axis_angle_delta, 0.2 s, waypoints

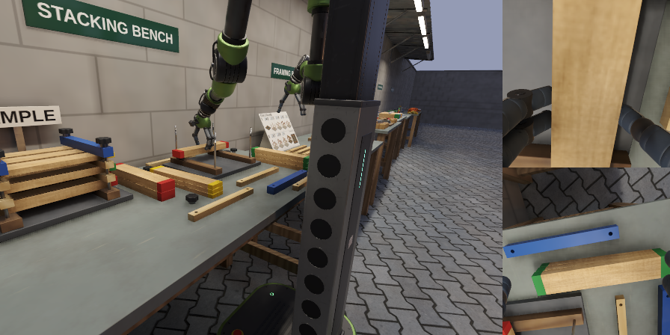R 297 -478 262, 0 0 -100, -100 9 0, 126, tips 0 -75 146, 12 74 147, -12 74 147. L 576 -119 92, -1 0 -100, 100 -3 -1, 49, tips 0 33 145, 12 -33 146, -12 -33 146. Base. Camera -322 788 354, 54 -80 -28, -82 -57 4

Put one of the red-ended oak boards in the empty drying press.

right position: 0.0 0.0 0.0; index: 0.0 0.0 0.0; middle: 0.0 0.0 0.0
left position: -0.1 0.0 -1.3; rotation: 0.79 0.61 0.07 0.6; gripper: 3.4; thumb: 0.0 -1.9 -0.5; index: 0.0 1.6 -0.4; middle: 0.0 1.6 -0.4
